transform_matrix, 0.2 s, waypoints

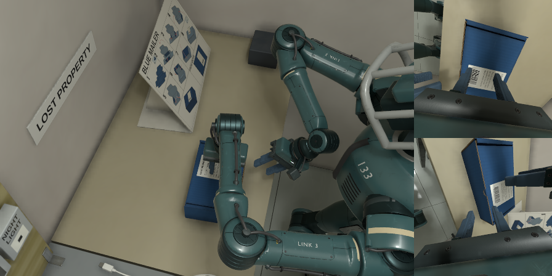R 341 -49 116, 65 4 -76, 76 6 65, 40. L 450 6 132, 5 0 -100, 100 8 5, 49. Base. Camera 332 637 1150, 15 -58 -80, -97 -25 0
right matrix: -0.073 0.760 0.646 0.341 0.997 0.062 0.039 -0.049 -0.010 0.647 -0.763 0.116; gripper: 0.040
left matrix: -0.079 0.996 0.051 0.450 0.997 0.079 0.000 0.006 -0.005 0.051 -0.999 0.132; gripper: 0.049
base: 0.000 0.000 0.000

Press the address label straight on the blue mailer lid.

right matrix: -0.073 0.760 0.646 0.341 0.997 0.063 0.039 -0.049 -0.011 0.647 -0.763 0.116
left matrix: -0.079 0.997 0.024 0.452 0.997 0.079 0.001 0.054 -0.001 0.024 -1.000 0.153; gripper: 0.060
